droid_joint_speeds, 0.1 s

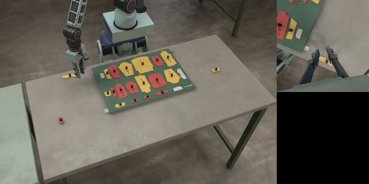R joints 65 28 8 119 -6 33 -95, 254 -352 58, 1 0 -100, 68 -73 0, 30. Torso joints 397. Base. Camera 1440 -466 1222, -61 24 -76, 35 94 2

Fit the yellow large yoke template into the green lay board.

[0.40, 0.14, -0.03, -0.17, 0.00, 0.03, -0.44, 0.78, 0.000, 0.000, 0.000, 0.00]
